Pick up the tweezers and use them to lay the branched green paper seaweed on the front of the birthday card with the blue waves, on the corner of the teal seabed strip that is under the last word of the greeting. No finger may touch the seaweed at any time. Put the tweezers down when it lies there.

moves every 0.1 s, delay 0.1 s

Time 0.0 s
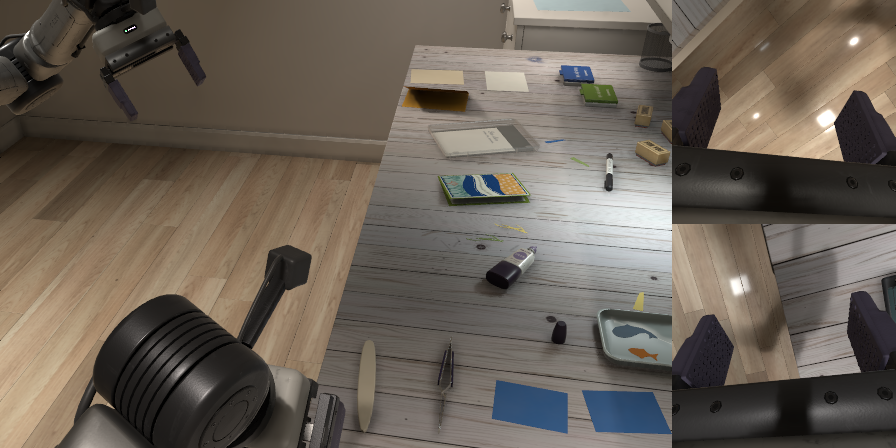C533 R486607348518581556596498472094e421609278 L442589472549580465419527448094e367600529

hold
B500500495
B500500481
B500500462
B500500447
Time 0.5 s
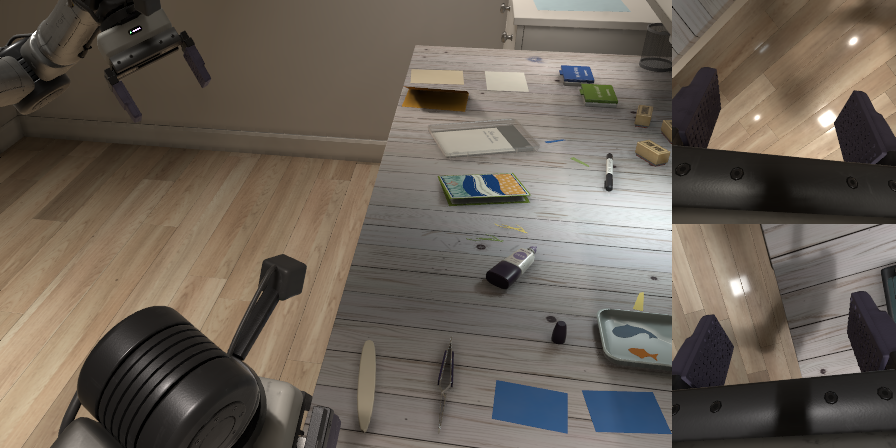C533 R484607343520581556595498469094e418609277 L445589469548580463417527451094e370600528

B500500438
B500500437
B500500442
B500500453
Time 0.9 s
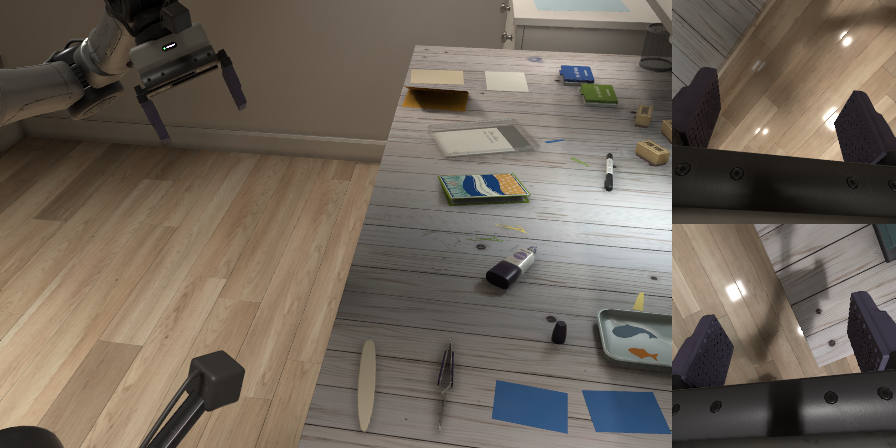C533 R475607318530581551588498452094e399609266 L459589450540580455410527466094e395600522

B500500469
hold
hold
L500499500499500500500 B500500500
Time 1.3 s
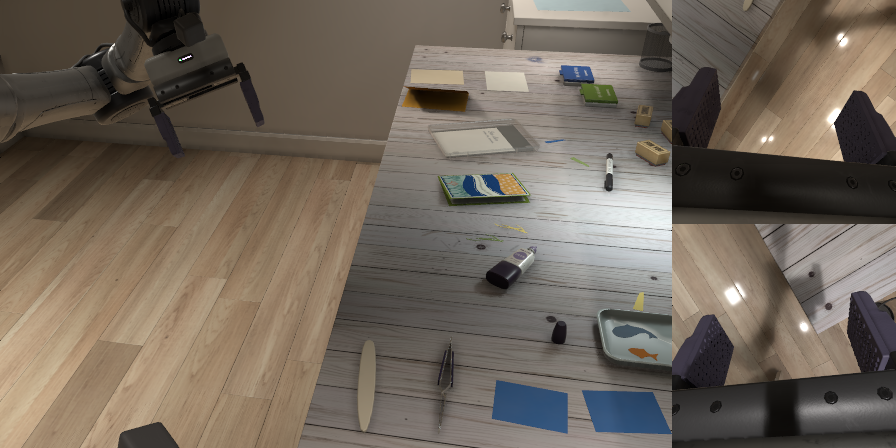C533 R469607308534581549584498446094e387610261 L464589441537580452407527473094e408600517

R500500500 L500498496495500503500
L500497490490500506500
L500495486487500508500
L501494486485500509500
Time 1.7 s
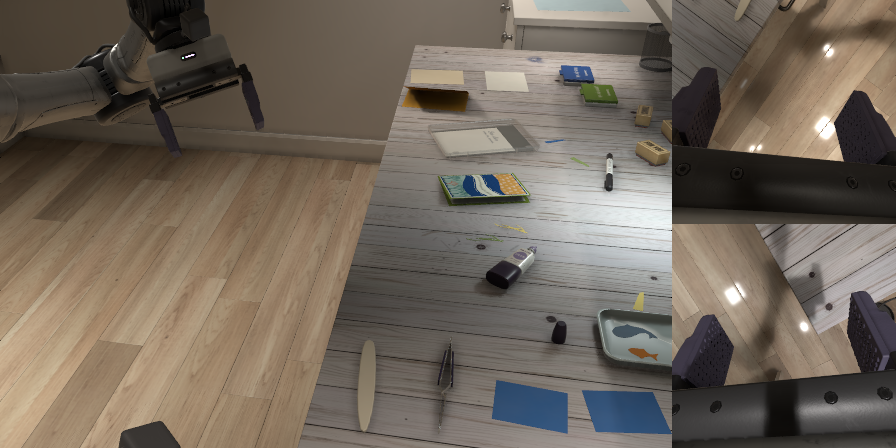C533 R469607308534581549584498446094e387609261 L464588438532577445406519471094e409601516

L501493486484499509500
L501491486483499510497
L500490487484500510500
L501490488484499510500
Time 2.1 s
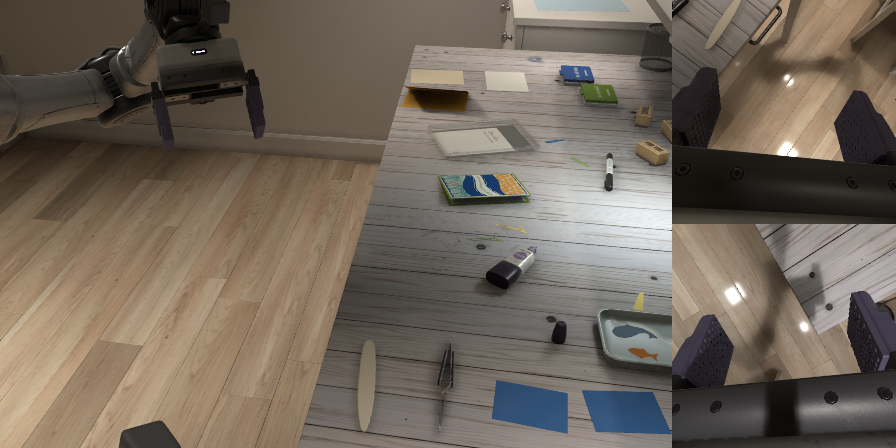C533 R469607308534581549584498445094e387609261 L464584432523565428405498468094e410602516

L502489489484499510500e501500499
L503488490484499511497
L503487491485499511500
L503487491485499511500
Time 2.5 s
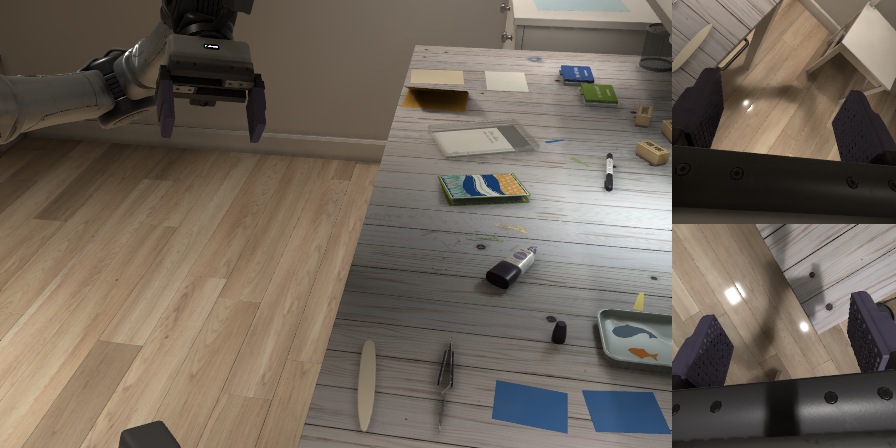C533 R469607309534581549584498445094e387609261 L465580427515550415408475470090e411602515

L504487492485500512500
L505486493485500512500
L506485494485499512500
L506485495485499512497
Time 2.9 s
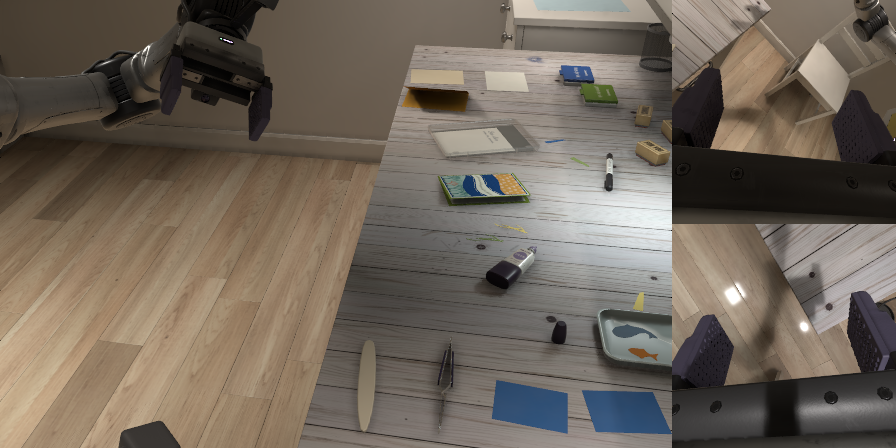C533 R469607308534581549584498445094e387609261 L467574424508532406414454477090e412603514

L507485496486499512500
L508486497486499513500e503499499
L508486498486499513500e502499499
L509486500486499513500
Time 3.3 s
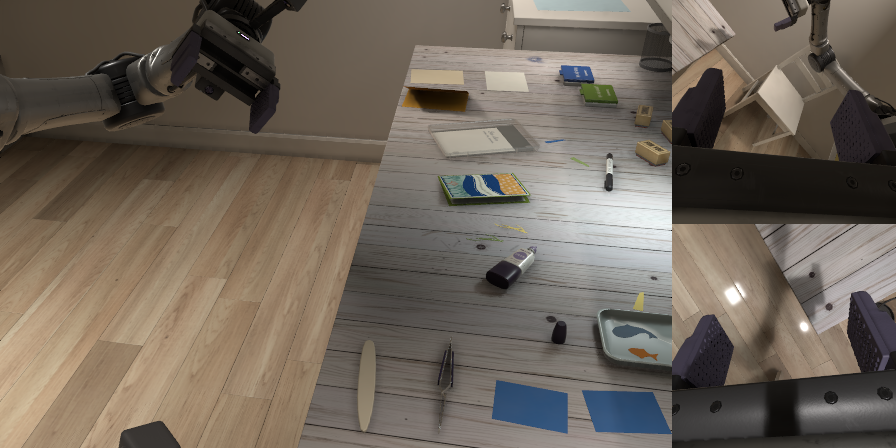C533 R469607308534581549584498445094e387609261 L470567422505512401425435488087e414603514

L510486500487500513500
L511486500487500513500
L512486501487500513500
L513487502487500514497
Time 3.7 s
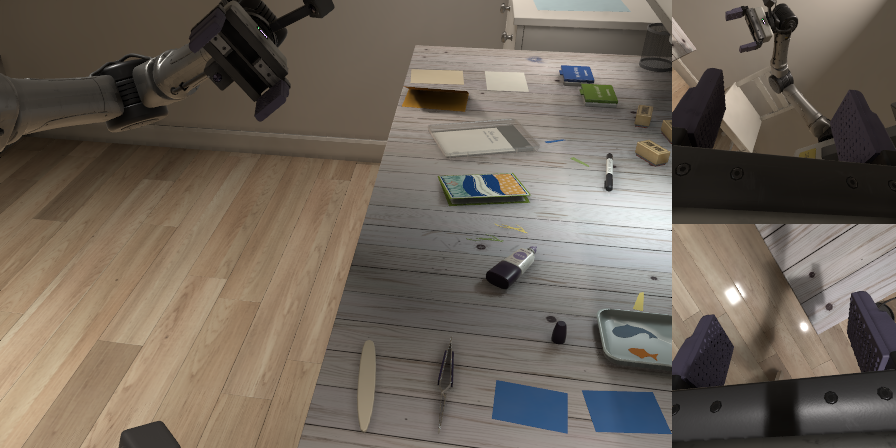C533 R469607308534581549584498445094e387609261 L474561422505494400440420502087e416603513

L513488502487500514500
L514488502487500514500
L515489504487500514500
L516490504488500514500
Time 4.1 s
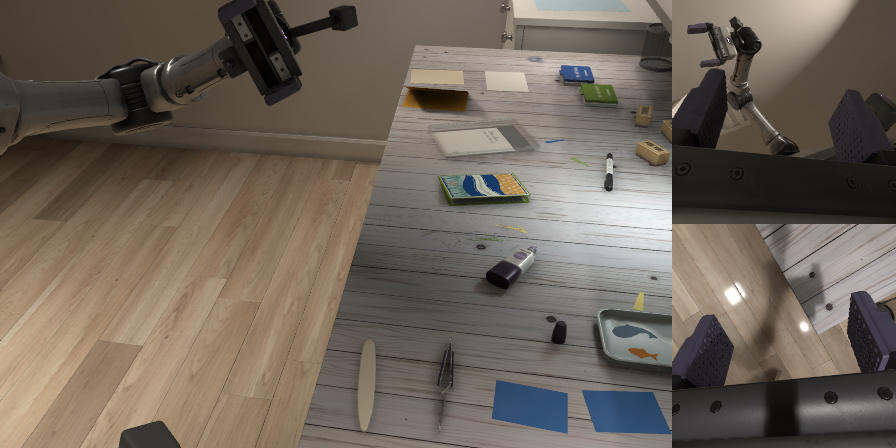C533 R469607308534581549584498445094e387609261 L480556423508476403458411519084e418604511

L516490505488500514500
L516490505488500514500
L518492505488501515500
L519494505488501515497
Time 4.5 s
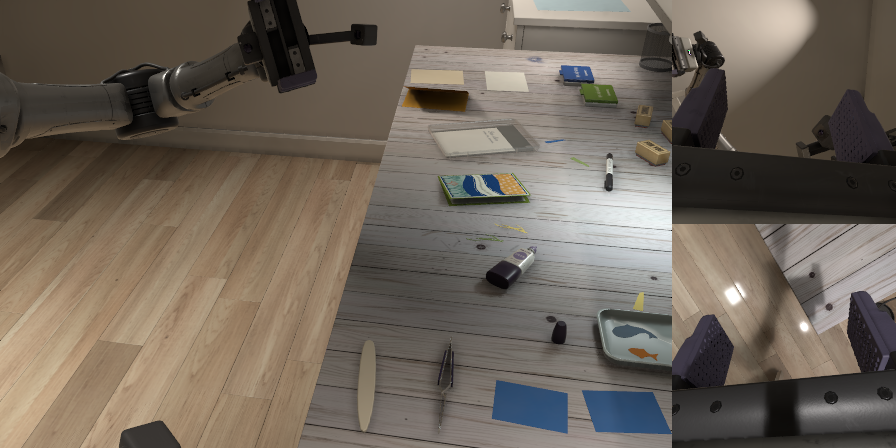C533 R469607309534581549584498445094e387609261 L487552425514461409477409535084e421606510

L519494506488501515500
L519495506489501515500
L520496506489501515500
L520498505489501515500
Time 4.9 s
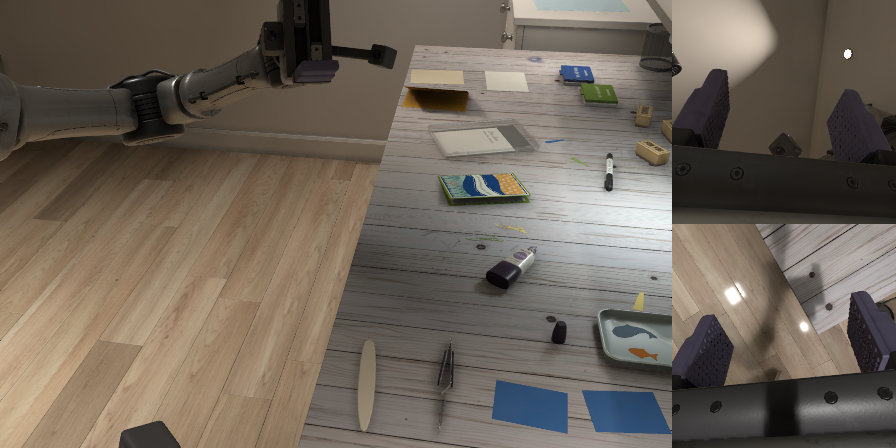C533 R469607308534581549584498445094e387609261 L496549428522450416498414551081e424608507

L521499505489501515500
L521499506489501515500
L522500506489501515500
L522502505489502516497
